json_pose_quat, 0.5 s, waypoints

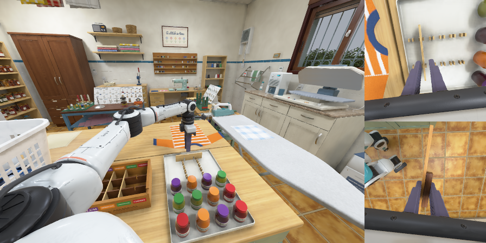R 339 -300 296, 0 -1 -100, 73 -69 0, 19. L 566 463 99, 0 -1 -100, -50 -87 1, 20. Base. Head 46 25. Camera 135 66 539, 63 65 -42, 72 -70 0
{"right": {"position": [0.339, -0.300, 0.296], "rotation": [0.003, 0.918, 0.396, -0.001], "gripper": 0.019}, "left": {"position": [0.566, 0.463, 0.099], "rotation": [0.004, 0.966, -0.259, -0.001], "gripper": 0.020}, "base": [0.000, 0.000, 0.000], "head": [0.798, 0.429]}

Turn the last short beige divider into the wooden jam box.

{"right": {"gripper": 0.000}, "left": {"position": [0.579, 0.461, 0.097], "rotation": [-0.001, 0.959, -0.284, 0.000]}, "head": [0.795, 0.430]}
